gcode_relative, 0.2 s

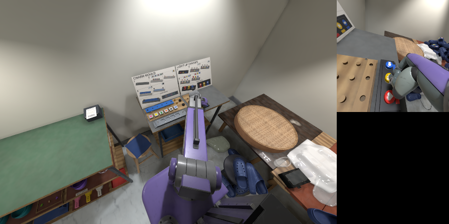R 486 -512 49, 28 -14 -95, -47 -88 -1, 0, tips 21 45 80, 18 50 119, 6 36 87, -9 31 78, -20 32 71. Base. Head -31 50. Camera 21 129 814, 54 -33 -77, -52 -85 0

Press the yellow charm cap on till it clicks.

G91 G1 X-0.5 Y-2.4 Z-1.2 A-0.1 B-0.2 C0.0 S0.0
